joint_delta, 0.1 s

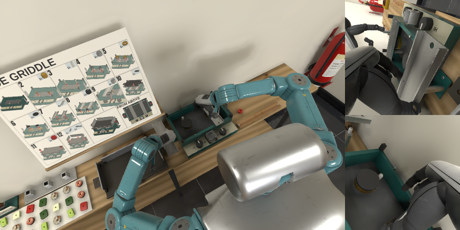R joints 99 37 -80 115 62 -77 57, 521 -83 125, 0 1 -100, 93 38 1, 48, tips 15 3 124, 15 90 125, 7 43 74. L joints 55 43 -31 128 67 -77 -41, 494 141 120, 57 0 -82, 0 100 0, 30, tips 15 -15 124, 15 -75 125, 6 -45 63. Torso joints 241. Base. Camera 71 209 912, 54 -16 -83, -45 -88 -12

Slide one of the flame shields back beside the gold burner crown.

R498573510568496461552500t500500500i500500500m500500499 L533446459477457486524485t501484498i502516497m500501501 B500500500
